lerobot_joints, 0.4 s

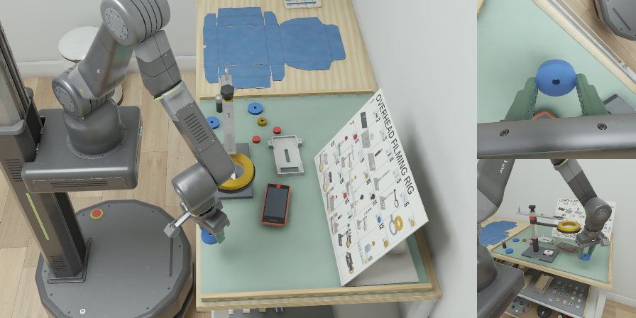R joints 44 44 95 17 42 -103, 373 -323 109, 14 15 -98, -72 69 0, 46. Torso joints 483. Base. Camera 411 -1125 1285, 2 66 -75, 100 -4 -1
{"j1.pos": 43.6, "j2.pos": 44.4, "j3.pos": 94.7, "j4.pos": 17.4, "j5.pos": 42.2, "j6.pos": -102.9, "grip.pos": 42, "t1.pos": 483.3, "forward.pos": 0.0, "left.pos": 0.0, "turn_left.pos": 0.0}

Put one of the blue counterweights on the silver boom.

{"j1.pos": 43.0, "j2.pos": 30.5, "j3.pos": 99.8, "j4.pos": 15.0, "j5.pos": 51.5, "j6.pos": -101.3, "grip.pos": 33, "t1.pos": 483.3, "forward.pos": 0.0, "left.pos": -0.1, "turn_left.pos": 0.0}
